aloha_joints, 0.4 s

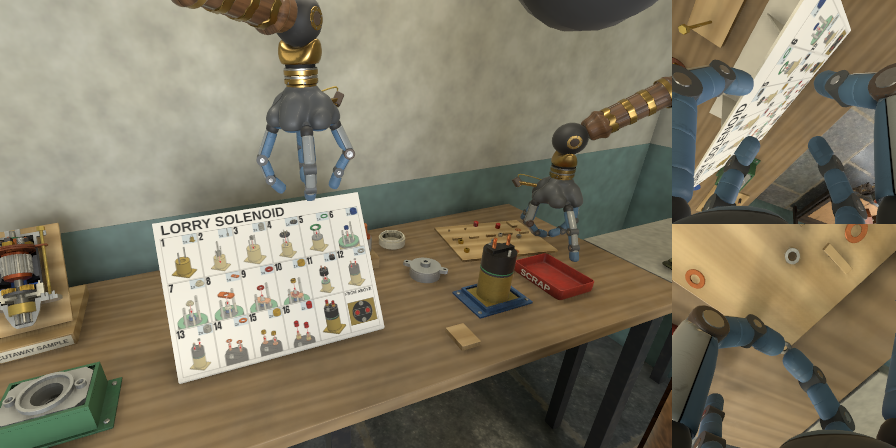R joints 59 83 -127 109 -111 58 -17, 552 -331 41, 0 0 -100, -25 -97 0, 6, tips 0 -13 163, 130 0 170, 0 13 163, -122 0 174. L joints 78 98 -99 129 -90 78 -49, 505 384 319, 0 0 -100, -17 -99 0, 83, tips 0 51 179, 52 0 179, 0 -51 178, -52 0 179. Torso joints 457. Base. Camera -191 553 569, 86 -28 -43, -32 -95 -3
[1.367, 1.704, -1.727, 2.257, -1.569, 1.366, -0.859, 0.43, 0.000, 0.051, 0.179, 0.052, 0.000, 0.179, 0.000, -0.051, 0.178, -0.052, 0.000, 0.179, 1.029, 1.453, -2.219, 1.898, -1.936, 1.011, -0.305, 0.03, 0.000, -0.013, 0.163, 0.130, 0.000, 0.170, 0.000, 0.013, 0.163, -0.122, 0.000, 0.174, 0.457, 0.000, 0.000, 0.000]

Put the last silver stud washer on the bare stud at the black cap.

[1.368, 1.704, -1.727, 2.257, -1.570, 1.365, -0.859, 0.43, 0.000, 0.051, 0.179, 0.051, 0.000, 0.179, 0.000, -0.051, 0.178, -0.052, 0.000, 0.179, 1.008, 1.491, -2.191, 2.020, -1.949, 1.061, -0.214, 0.00, 0.000, -0.010, 0.161, 0.128, 0.000, 0.171, 0.000, 0.008, 0.160, -0.121, 0.000, 0.175, 0.457, 0.000, 0.000, 0.000]
